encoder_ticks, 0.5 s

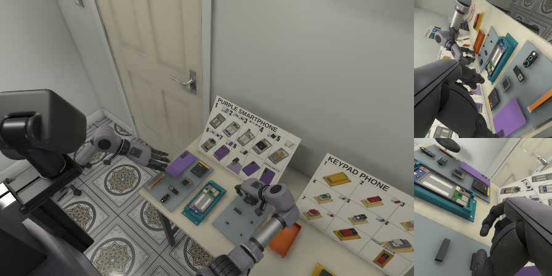R joints 46 14 49 -127 93 98, 619 -187 58, 0 11 -99, 22 97 11, 11, tips 15 28 108, 22 65 110, 5 44 74, -11 40 66, -27 38 59. L joints 12 33 117 -114 78 108, 469 190 143, 57 -1 -82, -10 99 -8, 96, tips 15 12 123, 26 -105 124, 5 -106 125, -16 -106 122, -40 -102 103. Torso joints 379. Base. Camera 142 -369 1021, 50 41 -76, 64 -77 1
2576,2206,2610,600,3109,3162,11,15,28,108,22,65,110,5,44,74,-11,40,66,-27,38,59,2186,2421,3384,746,2932,3276,96,15,12,123,26,-105,124,5,-106,125,-16,-106,122,-40,-102,103,379,0,0,2048

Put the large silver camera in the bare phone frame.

2667,2260,2398,571,3065,3034,11,15,28,108,22,65,110,5,44,74,-11,40,66,-27,38,59,2186,2422,3384,747,2932,3277,96,15,12,123,26,-105,124,5,-106,125,-16,-106,122,-40,-102,103,379,0,0,2048
